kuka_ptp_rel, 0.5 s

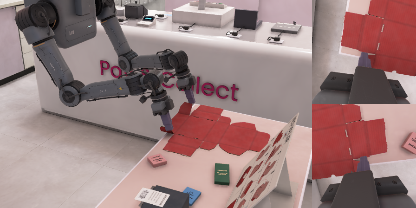R joints 23 -1 -14 87 6 -91 6, 612 -149 57, 34 0 -94, 4 -100 1, 0. L joints 22 1 -16 89 -12 -92 30, 599 135 56, 34 3 -94, 5 -100 -1, 0. Torso joints 465. Base. Camera 1163 -1378 795, -40 81 -43, 89 45 1

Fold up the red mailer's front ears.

R: PTP_REL {A1 1.96, A2 -1.49, A3 -7.49, A4 -3.62, A5 2.50, A6 1.30, A7 5.12}
R: GRIP(0.4)
L: PTP_REL {A1 3.25, A2 -1.52, A3 -7.94, A4 -5.07, A5 3.10, A6 1.51, A7 4.87}
